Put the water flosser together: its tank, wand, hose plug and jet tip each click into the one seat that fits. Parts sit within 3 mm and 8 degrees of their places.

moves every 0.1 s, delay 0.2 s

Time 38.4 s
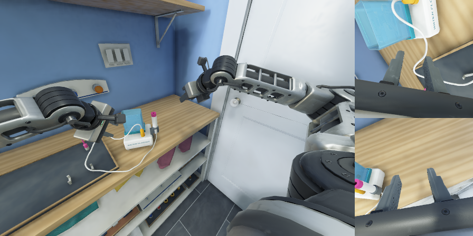C534 R509556369461566565586500552044e598538314 L439573336495577563482561423033e399533244

L476495498503476479500
L472495498503477478500
L471496498503477478500
L471500498503477478500
L471505497503477478500
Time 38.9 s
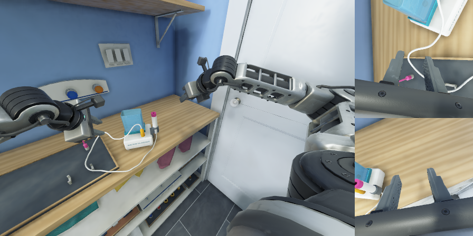C534 R509556369461566565586500552044e598538314 L427570335497575566542561433033e394539238

L471509497502477478500
L471511498502478478500
L471515498502478477500
L472517498503478477500
L473518498503480478500
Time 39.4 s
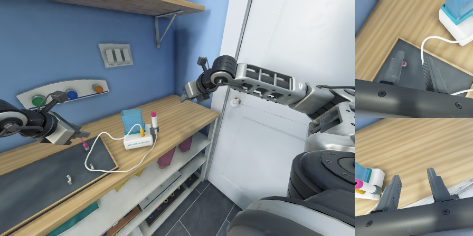C534 R509556369461566565586500552044e598538314 L411574334499572569586535464033e389546229

L476517498502482481500
L483514499501486486500
L489509499501490490500
hold
L498501500500499499500
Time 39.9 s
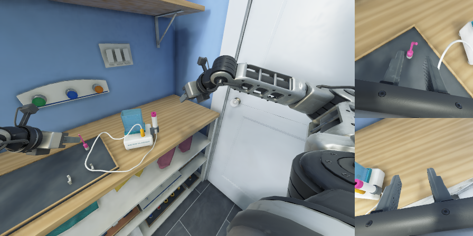C534 R509556369461566565586500552044e598538314 L399583333501570572600503497033e388555223

hold
hold
L501510507
L502521514
L502525516
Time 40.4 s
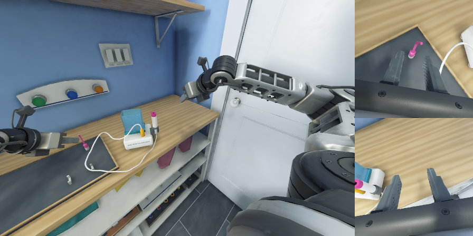C534 R509556369461566565586500551044e598538314 L398584333500569572600500499033e388556222

L501522514
L500518511500499500500
L500514509
L500512508
L500511506
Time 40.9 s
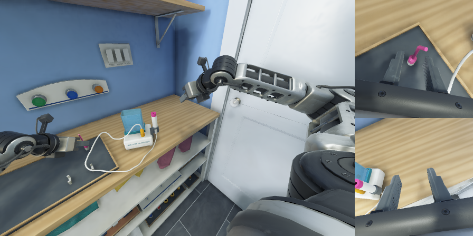C534 R509556369461566565586500551044e598538314 L398595341500569572600500500033e392560229

L500506504
hold
hold
L500499500500500500467
L500500500
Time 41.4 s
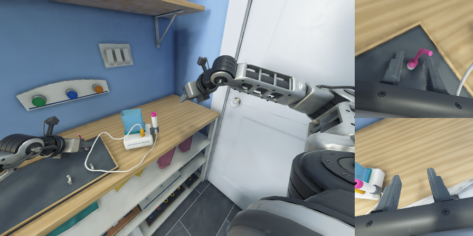C534 R509556369461566565586500552044e598538314 L398599343500569572600500500033e394562231

hold
hold
hold
hold
L500490500
L501479500
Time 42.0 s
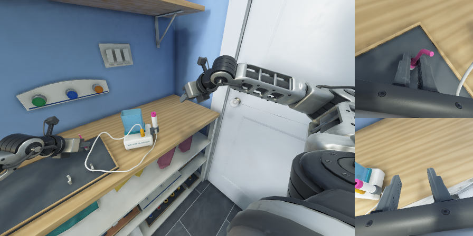C534 R509556369461566565586500552044e598538314 L398599343500569572600500500012e394562231

R500500500 L504471500500501500500
L509469500499503500500
L520465501499505500500
L532461503500507500500
L542463503500509500500
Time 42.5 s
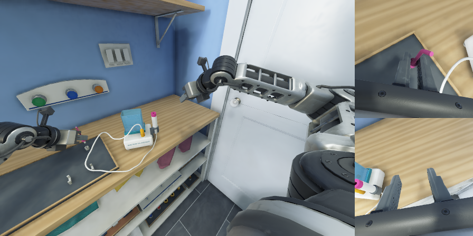C534 R509556369461566565586500551044e598538314 L400588343501570572600500498012e393557232

L548469503499511500500e506482515
L551472503499511500500
L552473503499511500500
L553474503500511500500
L552474503500509500500
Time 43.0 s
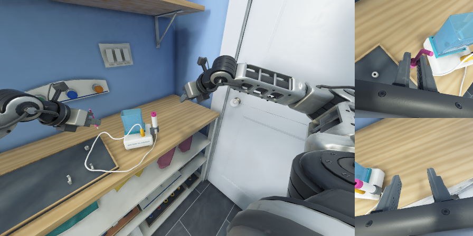C534 R509556369461566565586500551044e598538314 L423569345513570570598500481012e395548239

L552475503500508500500
L553479504501509500500
L552487504501510499500
L548494503501510499500
L537500502501509499500
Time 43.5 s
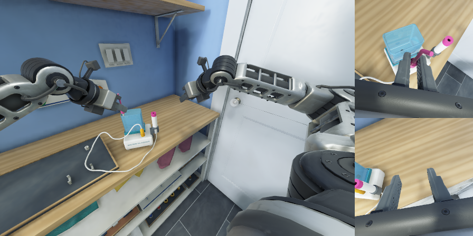C534 R509556369461566565586500551044e598538314 L452556347525571566593501463012e405540251

L524503501501507500500
L511502500
L503501500
hold
hold
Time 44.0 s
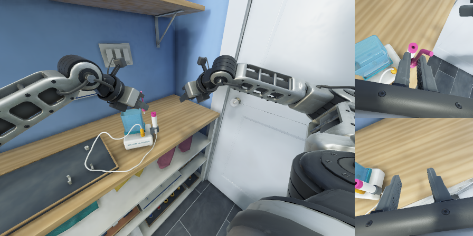C534 R509556369461566565586500552044e598538314 L470555348535570563587501451012e412540257

L504502508500500499500
L508504516
L511505519499499499500
L511504519499499499500
L508505515
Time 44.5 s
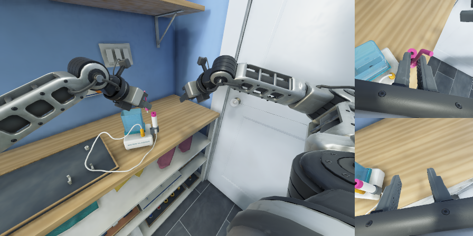C534 R509556369461566565586500551044e598538314 L472556352536569563587499451012e415540259

L505506510
L502507505
L501509502
L500510500
L500510500
